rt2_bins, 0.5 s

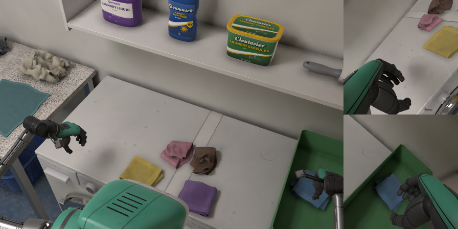R 478 -505 1016, 1 1 -100, 99 -13 1, 40, tips 15 19 124, 21 74 125, 4 74 125, -12 75 121, -27 77 110. L 450 376 1006, 1 0 -100, -87 50 -1, 38, tips 15 -20 125, 21 -73 125, 4 -73 125, -13 -73 122, -27 -75 110. Base. Camera -271 -184 2066, 67 17 -72, 25 -97 0

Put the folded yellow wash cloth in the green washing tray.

0 128 178 139 126 128 161 142 128 127 128 128 130 128 128 129 128 128 129 128 128 128 128 128 128 128 128 128 128 155 128 128 128 128 128 128 128 128 128 128 128 128 128 128 128 128 128 128
